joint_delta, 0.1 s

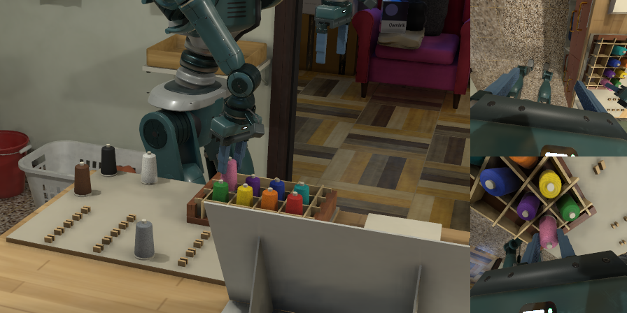R joints -42 129 -4 108 -58 43 31, 332 -416 122, -17 5 -98, -30 -95 0, 33. L joints 104 2 -89 84 -76 92 -97, 410 -75 323, 0 0 -100, 0 -100 0, 110. Torso joints 466. Base. Camera 1154 -1819 772, -47 81 -36, 86 51 3

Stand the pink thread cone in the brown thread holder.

R447499519484490472505468 B500500500
